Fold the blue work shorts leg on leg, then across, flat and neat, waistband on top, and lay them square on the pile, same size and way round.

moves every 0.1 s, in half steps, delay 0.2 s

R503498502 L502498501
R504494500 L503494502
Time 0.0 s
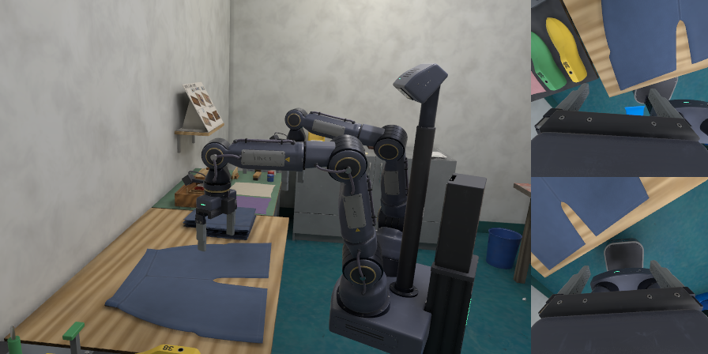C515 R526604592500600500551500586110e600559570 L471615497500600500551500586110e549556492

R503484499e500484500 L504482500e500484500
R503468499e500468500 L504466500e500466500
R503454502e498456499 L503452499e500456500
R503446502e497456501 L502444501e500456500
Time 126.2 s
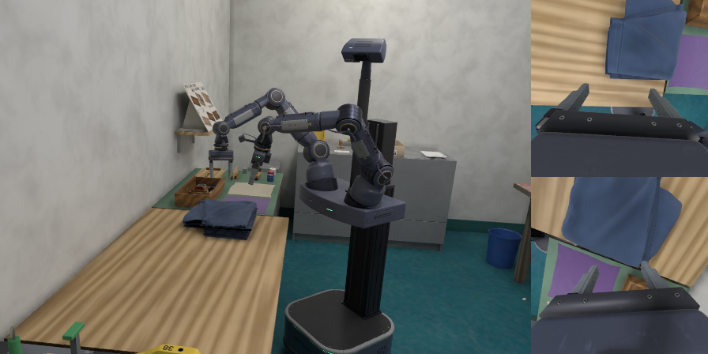C515 R451636721502599485407496464078e512544765 L491617657477596513512489599110e579549627

R500534446510474503500 L515498467506500501500
R500536453509472505500 L515498472504502500500
R500536461509472505500 L513498478504502500500
R501536468510472503500 L508498486e505508484
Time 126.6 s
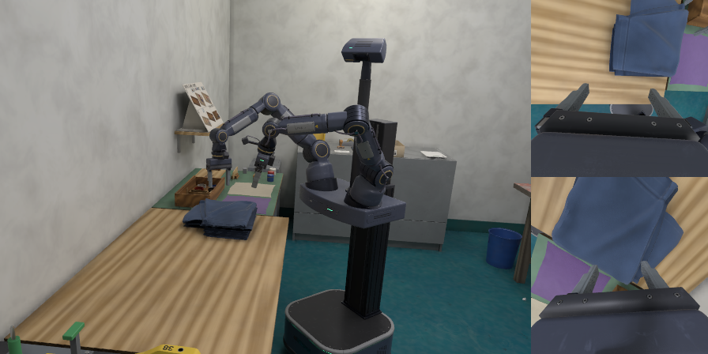C515 R450643708502600492416498445078e506550755 L494617649476595518512485598110e584549622

R501536475510476503500
R501534479505484503500 L502500501
R500532484
R503530488
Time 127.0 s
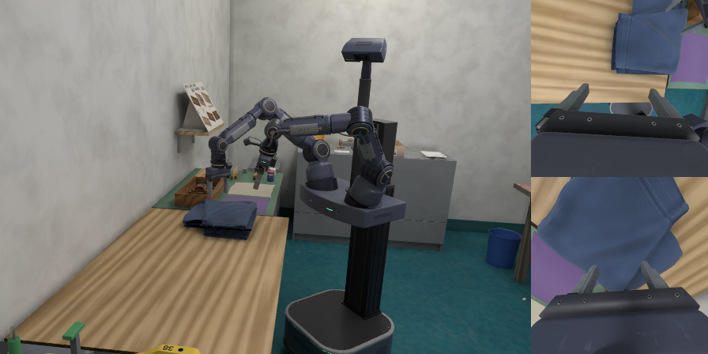C515 R450651700501600499428500430078e502555747 L495617646476595520513483598110e586550620

R503526490
R503518495
R502514497
R504514498
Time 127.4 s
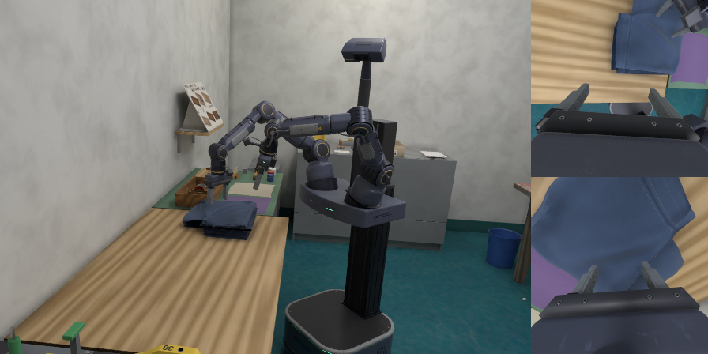C515 R450657697500600500430500428078e500558744 L495617646476595520513483598110e586550620

R507516497
R507516497
R508518498
R508520498
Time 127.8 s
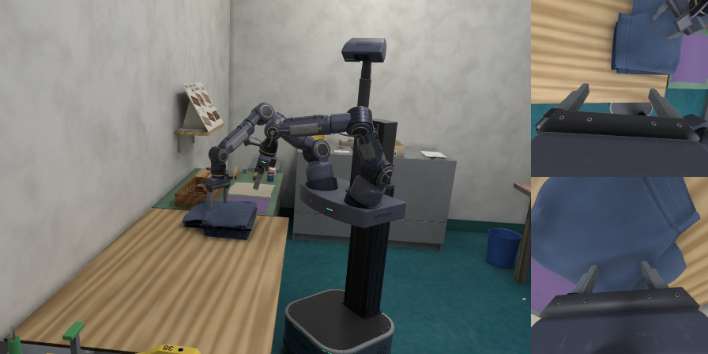C515 R451661697500600500430500428078e499560743 L495617646476595520513483598110e586550620

R507520497
R507518497
R507516497
R507514497500500500497
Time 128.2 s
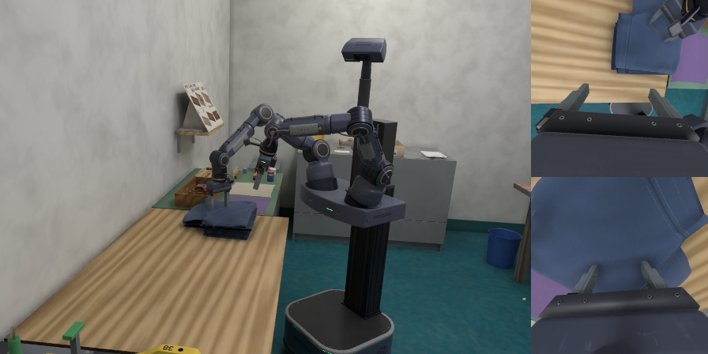C515 R452665696500600500430500428078e498561742 L495617646476595520513483598110e586550620

R504512498
hold
hold
hold
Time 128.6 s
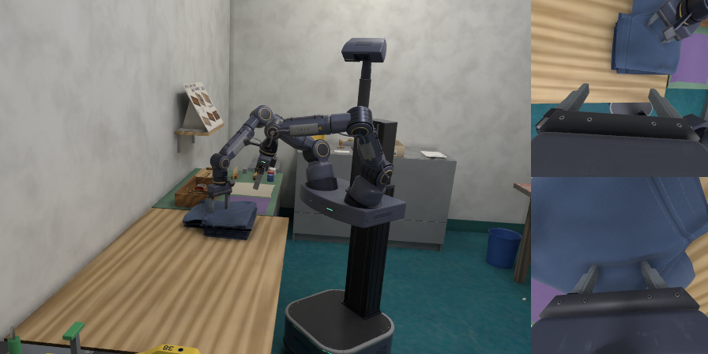C515 R452668695500600500430500428078e497563741 L495617646476595520513483598110e586550620

hold
hold
hold
R504492500498504499500 L493508508498500496482
R504482500497510498500 L485518514493500491464
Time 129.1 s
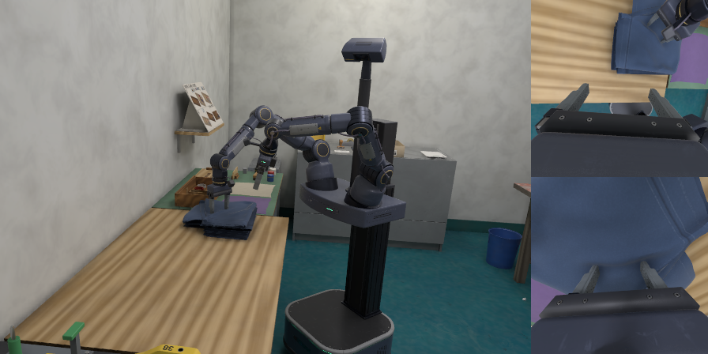C515 R452668695500600500430500428075e497563741 L495617646476595520513483598110e586550620

R503474502496514500500 L478528522492500490500
R501468505496514500500 L477532523491500492460
R502462508496516500500 L477538523492500490463
R504460512497518498509 L474544524492500490460
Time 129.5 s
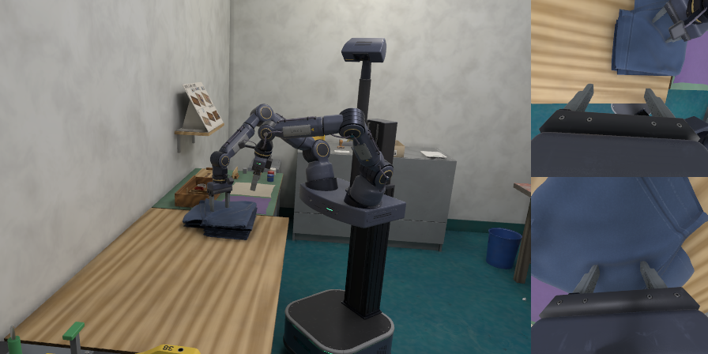C515 R453665695500600498425499433075e498561742 L492622649481597516512486598086e580552622

R503458514497520498500 L472548523492500490474
R503456518494520499517 L474552524491500492474
R504456524494522499500 L477554523491500492500
R506456529494522499508 L478558522491500492500
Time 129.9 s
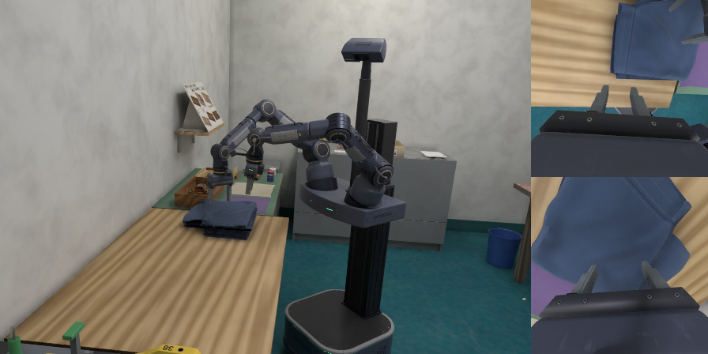C515 R453656698501600495417498444087e501556745 L486631654489599510512491599032e569557628

R507454532495524497500 L480562518492498490500
R508456537495524497510 L483564518493500491500
R507456544494524499500 L486564515493500491500e457550525
R508458549494524499500 L488562512492500493500e462550524
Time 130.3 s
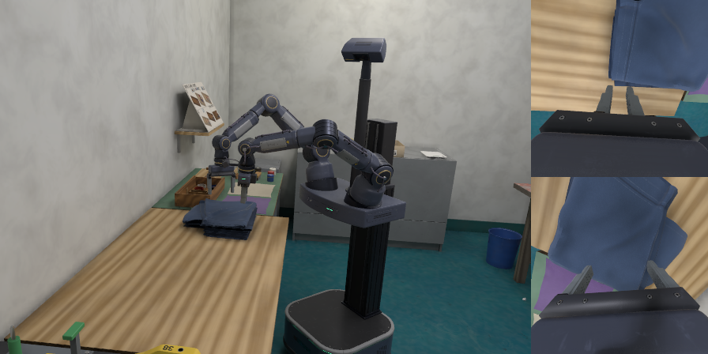C515 R454647704501600490409497458106e505550752 L481644658495600504511496599024e558564634

R509456552494524499500 L491562511494500494500
R509460555495522497500 L495560509
R511464556495520497500 L497554505
R511466556495520497500 L499548502
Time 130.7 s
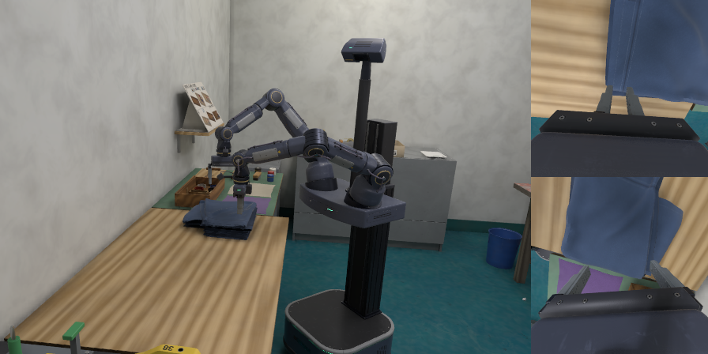C515 R455639714500599486403496475110e511544760 L478657661501600500511500599024e550574640

R510468557496520500500 L502544501
R510470557496520500500 L502538501
R511474556496518500500 L504522500
R509478552497516498500 L508506498
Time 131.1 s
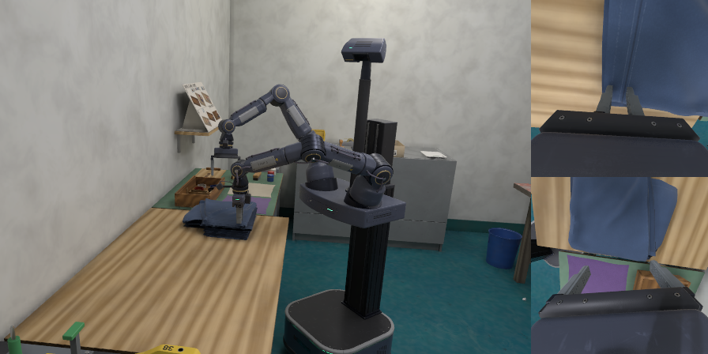C515 R456632726499598482401497489110e518539768 L477667662501600500511500599024e548579641

R507482546497514498500 L511504497
R507484539498510499500 L514504497500500500500
R506488525500506500500 L516504496
R505494508500502500500 L518504497
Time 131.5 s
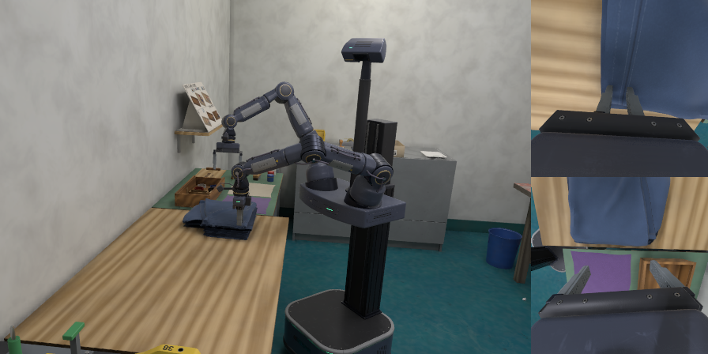C515 R457628737498598479400498500110e524536773 L478669662500600500511500599024e547580640

L518504497
L517504499
L515504498
L513504498
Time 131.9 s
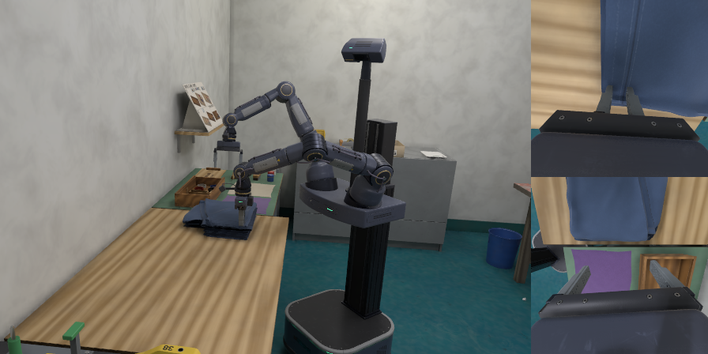C515 R458627739498598479400498502110e526535774 L480669661499600500511500599024e549578639

L511504497
hold
hold
hold
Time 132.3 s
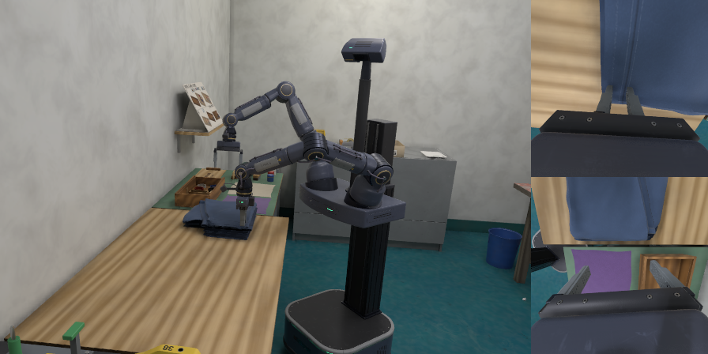C515 R458627739498598479400498502110e526535774 L481669661499600500511500599024e549577638

L507492500500504500500
L507478500500508500500
L504466500499512502500
L500458500499514502500
L500454500499516502500
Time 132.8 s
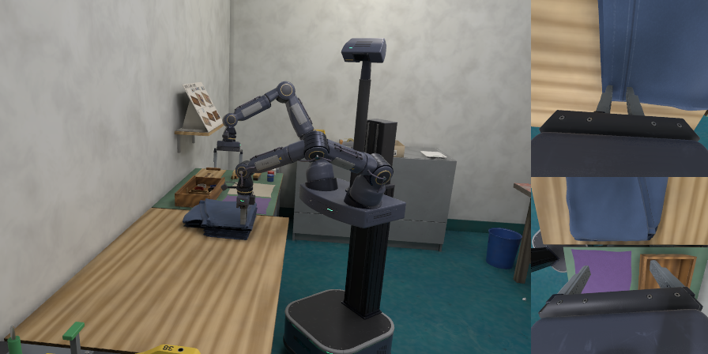C515 R458627739498598479400498502110e526535774 L482666661499600500514500599024e550576638

L500452500501518503512e510486492
L499448502500520504500e511484493
L498448499498520503526
L497446501498522503500
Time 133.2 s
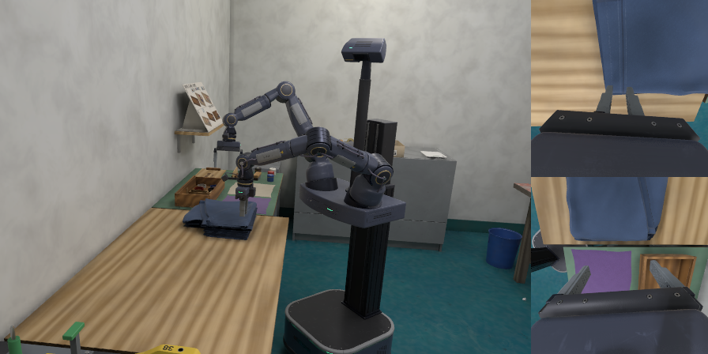C515 R458627739498598479400498502110e526535774 L481657661497600500526501597024e552572637

L495444501500522504540
L495446501500522504500
L495448501500522504529
L493448503500524504500
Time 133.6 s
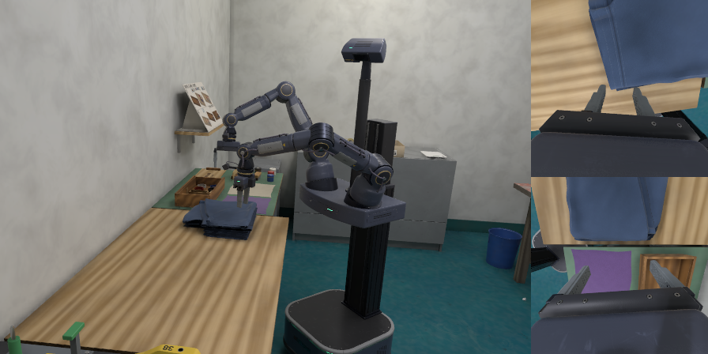C515 R458627739498598479400498502110e526535774 L480646661494600499541503591056e555568637

L492448502498522503515
L490450501498522503500
L490454501500522504512
L490458501500522504500
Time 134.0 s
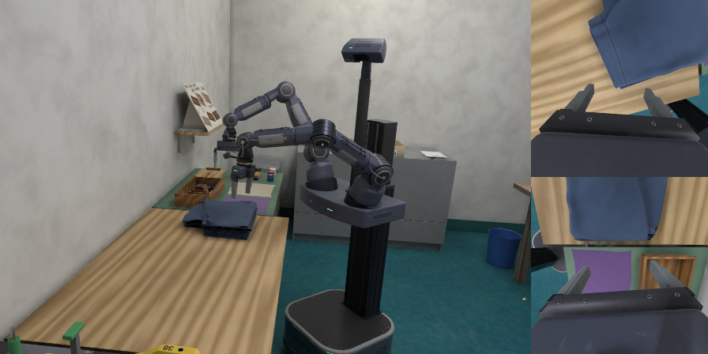C515 R458627739498598479400498502110e526535774 L478636662492600499555505583092e556564638

L492460502498520503506
L492464502498518503500
L490466501500518504500
L490472501500516504500
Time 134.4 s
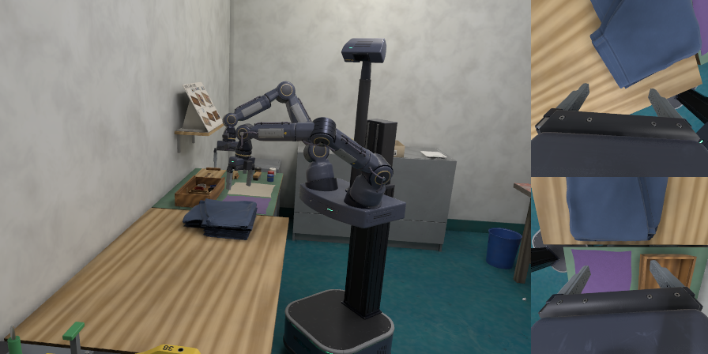C515 R458627739498598479400498502110e526535774 L475627662489599500567507574110e557563639

L492474502498514503500
L495478501499514502500
L495482501499512502500
L497488501
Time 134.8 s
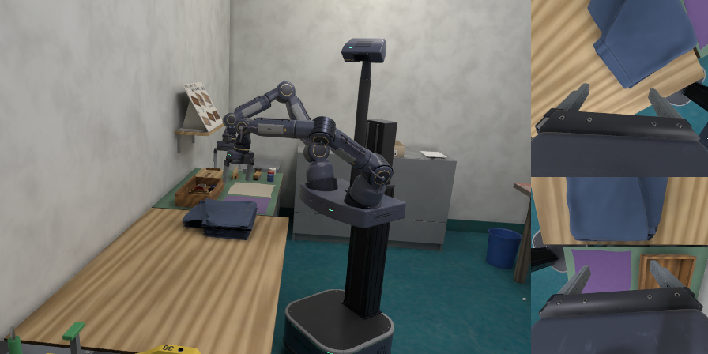C515 R458627739498598479400498502110e526535774 L473621663487599501575510566110e556562641

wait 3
L504498498
hold
L504498498
L504498498
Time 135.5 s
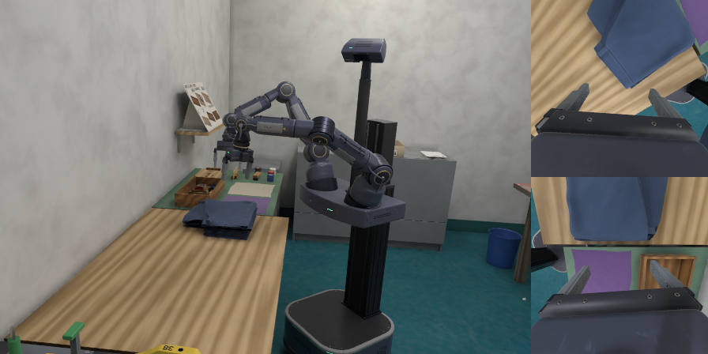C515 R458627739498598479400498502110e526535774 L472620663486599501577510563110e556562642

hold
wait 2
L489506498503494502485
L475516499505488503468
L463526499504484505500
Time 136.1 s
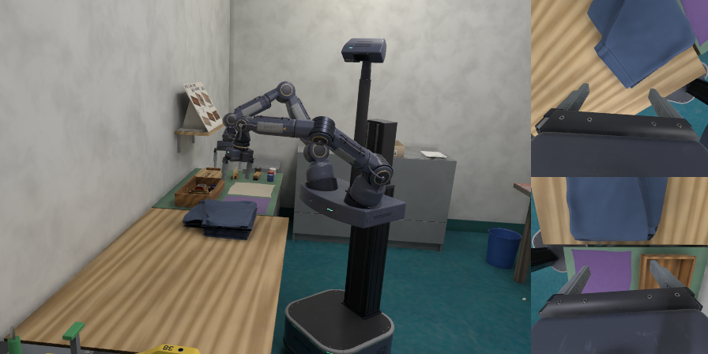C515 R458627739498598479400498502110e526535774 L472619663486599501577510563110e556562641

L461528500504480505460
L456532499506476506460
L456536499508474507460
L456542499508474507469
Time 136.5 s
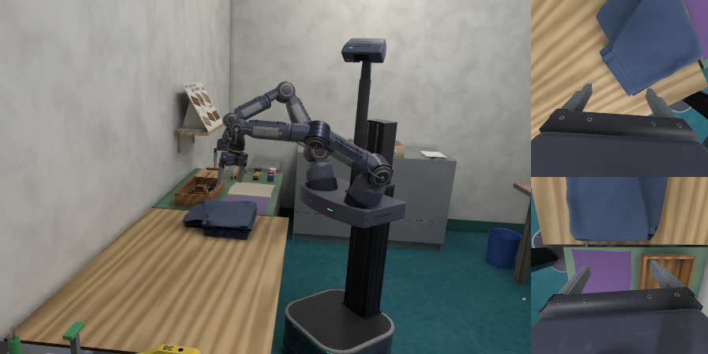C515 R458627739498598479400498502110e526535774 L465624662484599503570510571092e551568644

L456546499508472507467
L461548500507472509500
L463550499508470510482
L469554498509470508500
